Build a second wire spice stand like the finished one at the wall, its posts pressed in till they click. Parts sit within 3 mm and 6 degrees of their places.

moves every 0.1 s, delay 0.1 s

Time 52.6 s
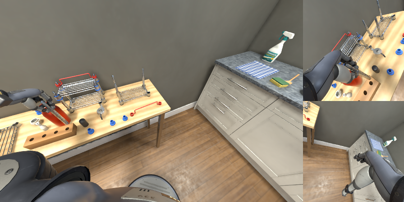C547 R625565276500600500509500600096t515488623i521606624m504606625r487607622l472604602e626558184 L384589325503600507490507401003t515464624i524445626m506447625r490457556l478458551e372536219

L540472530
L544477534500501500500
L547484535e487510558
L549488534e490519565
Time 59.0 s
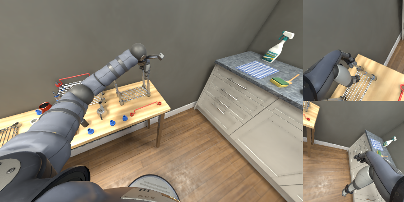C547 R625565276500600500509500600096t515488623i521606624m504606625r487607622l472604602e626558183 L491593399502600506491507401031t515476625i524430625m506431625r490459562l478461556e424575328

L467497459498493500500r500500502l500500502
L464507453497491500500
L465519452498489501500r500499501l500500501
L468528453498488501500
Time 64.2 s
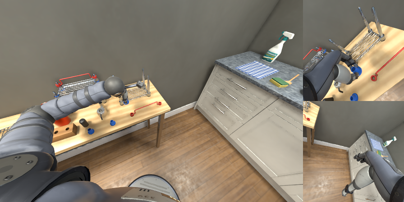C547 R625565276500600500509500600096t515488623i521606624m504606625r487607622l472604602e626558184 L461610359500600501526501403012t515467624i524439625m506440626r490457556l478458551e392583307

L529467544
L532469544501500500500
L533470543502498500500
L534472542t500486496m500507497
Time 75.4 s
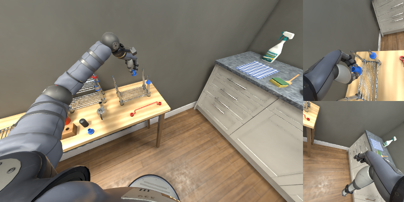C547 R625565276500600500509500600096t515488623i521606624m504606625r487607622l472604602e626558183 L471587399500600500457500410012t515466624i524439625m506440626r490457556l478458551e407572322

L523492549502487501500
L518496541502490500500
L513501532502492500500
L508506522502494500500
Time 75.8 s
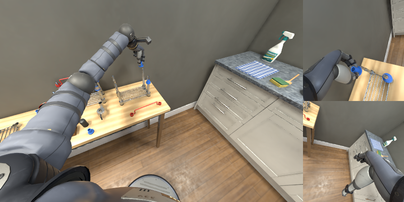C547 R625565276500600500509500600096t515488623i521606624m504606625r487607622l472604602e626558183 L481584418499600500473500404012t515466624i524439625m506440626r490457556l478458551e430563332

L504508514501496500500
L501507507501498500500
hold
hold
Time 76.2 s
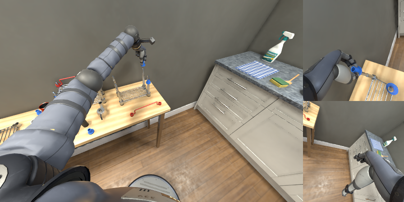C547 R625565276500600500509500600096t515488623i521606624m504606625r487607622l472604602e626558183 L483586423499600501477500403012t515466624i524439625m506440626r490457556l478458551e438561333

hold
L498505499501500501500
L497510499502500501500e492505500
L498512500
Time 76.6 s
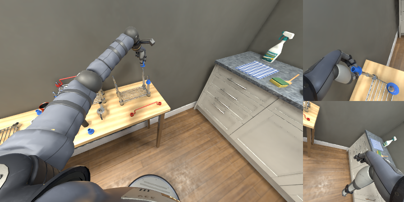C547 R625565276500600500509500600096t515488623i521606624m504606625r487607622l472604602e626558183 L482588423498600502477502403012t515466624i524439625m506440626r490457556l478458551e437562333

L498511500
L499510500
L500511500
L501515500500500501500
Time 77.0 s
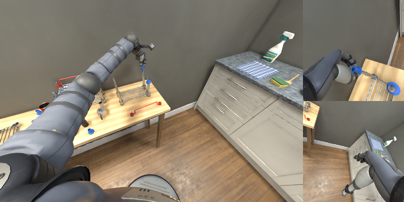C547 R625565276500600500509500600096t515488623i521606624m504606625r487607622l472604602e626558183 L482593423498600503477502403012t515466624i524439625m506440626r490457556l478458551e435564333

L500519500
L500521500500500500500
L499521500
L499518500
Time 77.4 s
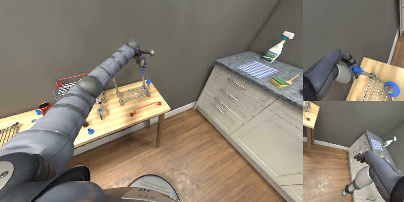C547 R625565276500600500509500600096t515488623i521606624m504606625r487607622l472604602e626558183 L482601423497600503477502403012t515466624i524439625m506440626r490457556l478458551e435568332

L500514500
L500512500
L500509500t500489497i499506498m500505498
L500505500t500496499i500502499m500502499
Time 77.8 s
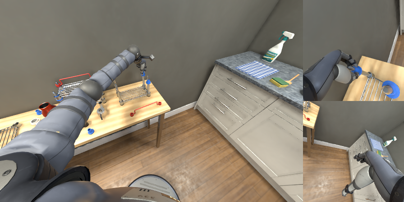C547 R625565276500600500509500600096t515488623i521606624m504606625r487607622l472604602e626558183 L482607423497600503477502403012t516467624i524439625m506440626r490457556l478458551e435572331

Lt500501500i500499500m500499500
L499499500t500502500i500498500m500498500
Lt500503500i500497500m500497500
Lt500504500i500496500m500496500
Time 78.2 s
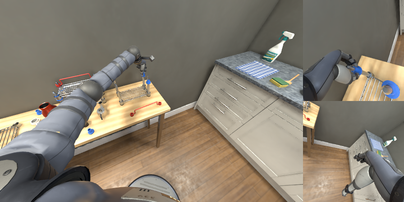C547 R625565276500600500509500600096t515488623i521606624m504606625r487607622l472604602e626558183 L482608423497600503477502403017t516469625i524437625m506438626r490457556l478458551e435572331

Lt500507500i500493500m500492500r500502504l501502502
Li500495500l500501503
Lm500497499r500502507l500502506
Lr500500504
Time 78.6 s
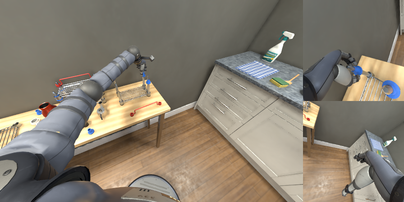C547 R625565276500600500509500600096t515488623i521606624m504606625r487607622l472604602e626558183 L482608423497600503477502403030t515476625i524431625m506431626r490459559l478460554e435572331

L500494500r500500504l500500503
L500485500l501500502
L500475500r500500502
L500470499
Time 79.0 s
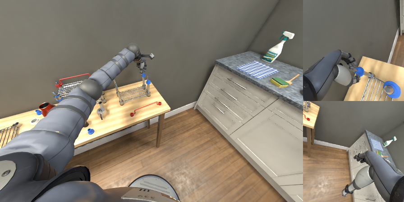C547 R625565276500600500509500600096t515488623i521606624m504606625r487607622l472604602e626558183 L482603423497600503477502403031t515476625i524430625m506431625r490459564l478461558e435571331

L498473499r500501501l500500501
L493480497500499500500r500501501
L482484494500497500500e481493498
L470484490500494500500
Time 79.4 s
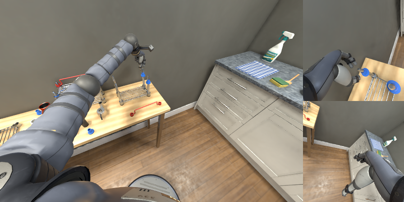C547 R625565276500600500509500600096t515488623i521606624m504606625r487607622l472604602e626558183 L480593422497600503478502402031t515476625i524430625m506431625r490460566l478461559e434566332

L457484484499492500500
L448483480499491499500
L442483479499489499500
L441484478499489500500
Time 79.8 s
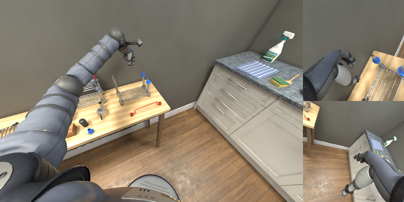C547 R625565276500600500509500600096t515488623i521606624m504606625r487607622l472604602e626558184 L460585415498600503491502400031t515476625i524430625m506431625r490460566l478461559e418565329

L441486477499488500500
L441488475499487500500
L442491473499486500500
L442493472500485500500e462496471
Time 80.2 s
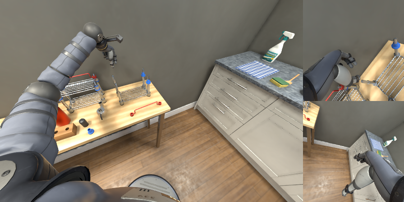C547 R625565276500600500509500600096t515488623i521606624m504606625r487607622l472604602e626558184 L434579404497600502510502401031t515476625i524430625m506431625r490460566l478461559e400565319

L442495472500484499500e464493470
L442496471499483499500e467493468
L443498470499483500500e470493467
L444499469499482500500
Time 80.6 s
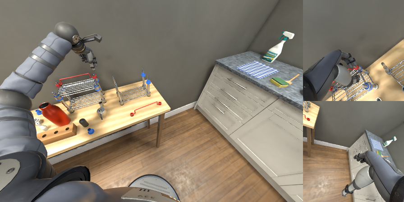C547 R625565276500600500509500600096t515488623i521606624m504606625r487607622l472604602e626558184 L409577392498600501534502406031t515476625i524430625m506431625r490460566l478461559e384563306

L444502468499482500500
L444502468500482500500
L444504469500482500500
L444507470499482499500
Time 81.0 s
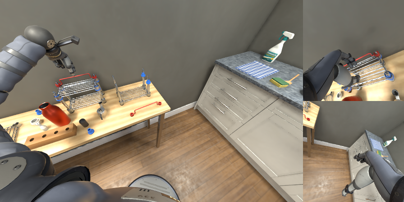C547 R625565276500600500509500600096t515488623i521606624m504606625r487607622l472604602e626558183 L384578378498600501559501419031t515476625i524430625m506431625r490460566l478461559e372559289

L443511472499482499500
L443514474500483500500
L443518477500485500500
L443522480500486500500
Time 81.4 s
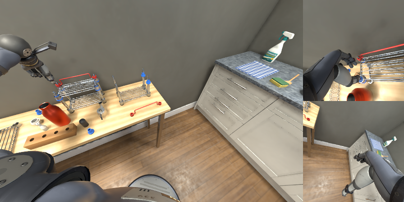C547 R625565276500600500509500600096t515488623i521606624m504606625r487607622l472604602e626558183 L359583366499600500578500437031t515476625i524430625m506431625r490460566l478461559e366551273

L444527484500487500500
L445531488500489500500
L448536492500491500500
L449539495500493500500
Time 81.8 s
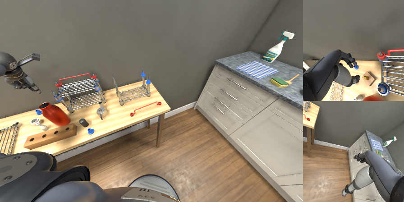C547 R625565276500600500509500600096t515488623i521606624m504606625r487607622l472604602e626558184 L335596359500600500588500452031t515476625i524430625m506431625r490460566l478461559e365546266

L451542498500494500500
L453543499501494501500
L459541499501495501500
L466537500500496501500
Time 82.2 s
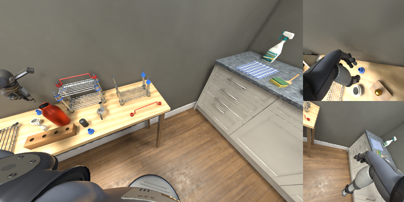C547 R625565276500600500509500600096t515488623i521606624m504606625r487607622l472604602e626558183 L314614357501600500592500461031t515476625i524430625m506431625r490460566l478461559e366551272

L477531500500497500500
L488523501500498500500
L495513501
hold
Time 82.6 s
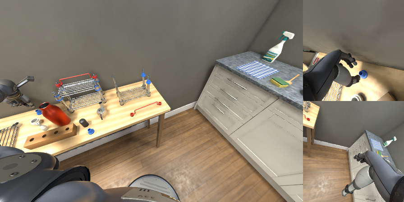C547 R625565276500600500509500600096t515488623i521606624m504606625r487607622l472604602e626558183 L305626357501600500594499465031t515476625i524430625m506431625r490460566l478461559e368560280

hold
hold
L501504498500500501500
L501510496
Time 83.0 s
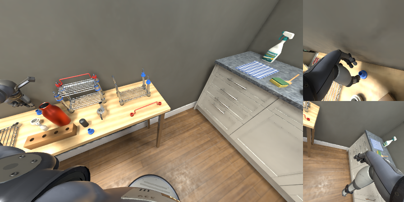C547 R625565276500600500509500600096t515488623i521606624m504606625r487607622l472604602e626558183 L304626357500600500594500465031t515476625i524430625m506431625r490460566l478461559e369561281

L501516497
L501521499
L500521501
L499517501t500495499i499504500m500503500
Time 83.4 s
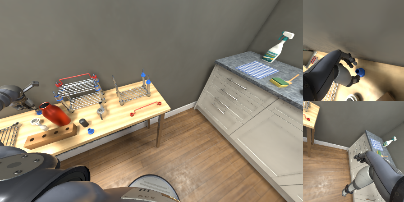C547 R625565276500600500509500600096t515488623i521606624m504606625r487607622l472604602e626558184 L305634356500600500594500465031t515476625i524430625m506431625r490460566l478461559e369562281

L500513500t500494499m500504500
L500510499t500495500i500505500m500504500
L500506500t499497500i500504500m500504500
Lt499497500i500504500m500504500
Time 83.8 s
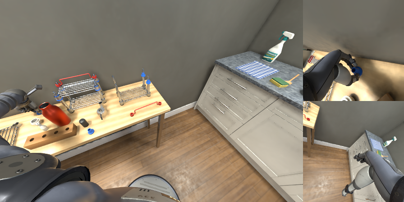C547 R625565276500600500509500600096t515488623i521606624m504606625r487607622l472604602e626558183 L305640356500600500594500465021t516471624i524435625m506435625r490460566l478461559e370566283

Lt500496500i500505500m500504500
Li500505500m500504500
Lt500501500i500501500m500505500
Lt501495498i499502499m500501499
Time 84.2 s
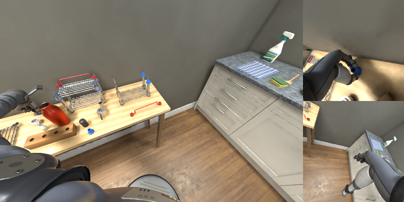C547 R625565276500600500509500600096t515488623i521606624m504606625r487607622l472604602e626558183 L305640356500600500594500465015t515470625i524439626m506439625r490460566l478461559e370566283

Lt501488496i499504498m500502498r500500497l501500498
Lt501486496i499505498m500503498
Lt501488497r500500497l501500497
L500499500t501490497i499506498m500505498r500500497
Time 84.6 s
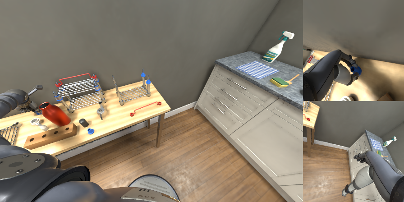C547 R625565276500600500509500600096t515488623i521606624m504606625r487607622l472604602e626558183 L305640356500600500594500465013t515467624i524439625m506439625r490460563l479461558e370566283

L500495500t501490497l501500498
L500490500r500500497l500500498
L500484499
L501480500t501489497m499506498r500499497l500500498
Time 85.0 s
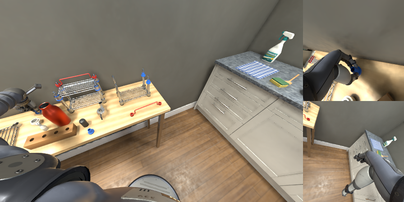C547 R625565276500600500509500600096t515488623i521606624m504606625r487607622l472604602e626558183 L305637356500600500594500465013t515467624i524439625m506439625r490460560l479461555e370565282

L500481500i499507498l500499498
L500486500t501488497r500499498l500499498
L500493500l500499498
hold
